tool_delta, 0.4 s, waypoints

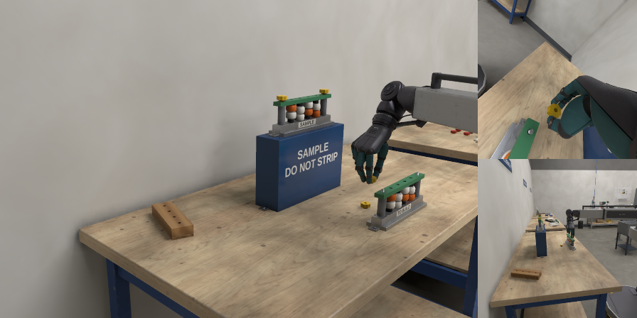R 349 377 1171, -1 100 0, -77 0 -63, 22, tips 15 29 121, 24 66 123, 7 66 122, -8 29 64, -17 31 57. Base. Camera 526, 0 27 96, 100 0 0

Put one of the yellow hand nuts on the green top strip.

R506458498501501489485t502516495i498490498m500493497r500500499l500500501 B500500500
